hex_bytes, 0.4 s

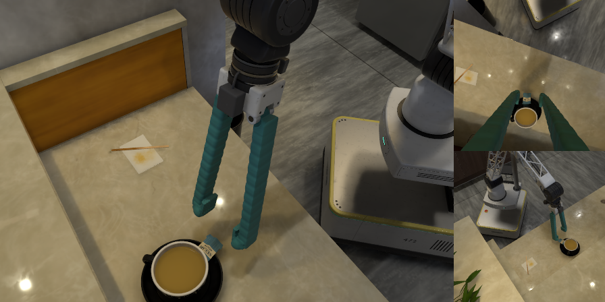R -5 656 363, -13 97 -19, 72 -4 -69, 74. Camera 1570, 0 78 62, 100 0 0

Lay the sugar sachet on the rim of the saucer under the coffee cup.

92D81E64B82E4897F589F
